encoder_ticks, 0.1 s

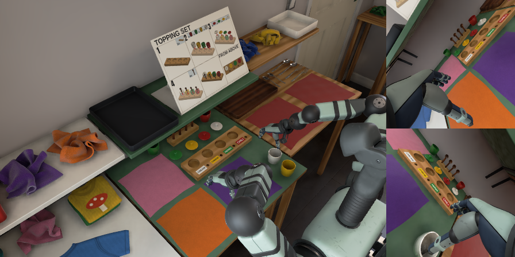R joints 152 52 35 121 52 4 -30, 489 -276 138, 0 0 -100, 100 0 0, 81, tips 13 -10 103, 18 89 104, 3 90 105, -11 90 102. L joints 153 22 56 126 57 -6 9, 443 96 190, 0 0 -100, -100 0 0, 81, tips 13 10 103, 18 -89 104, 3 -89 105, -11 -90 102. Torso joints 609. Base. Camera 13 665 1165, 52 -51 -69, -71 -71 -1
3773,2638,2446,3422,2642,2090,1711,81,13,-10,103,18,89,104,3,90,105,-11,90,102,3785,2295,2685,3480,2701,1977,2147,81,13,10,103,18,-89,104,3,-89,105,-11,-90,102,609,0,0,2048

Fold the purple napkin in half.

3773,2641,2444,3421,2642,2090,1707,81,13,-10,103,18,89,104,3,90,105,-11,90,102,3784,2291,2687,3478,2702,1976,2149,81,13,10,103,18,-89,104,3,-89,105,-11,-90,102,609,-2,31,2030
